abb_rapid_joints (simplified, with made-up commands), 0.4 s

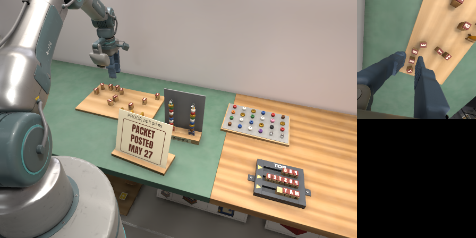R joints 0 60 65 0 55 -78, 732 1 101, -1 0 -100, -98 20 1, 26. Torso joints 294. Base. Camera -249 -298 686, 76 0 -65, 2 -100 2
MoveAbsJ [-0.1,60.2,65.2,-0.2,55.1,-78.1], v10, fine, tool0;
g_MoveTo 26.0;
Set_torso [293.7];
Set_base [0.0,0.0,0.0];

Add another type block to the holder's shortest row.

MoveAbsJ [-3.2,64.1,63.4,0.3,52.5,-75.3], v150, fine, tool0;
Set_base [0.1,-0.2,0.0];
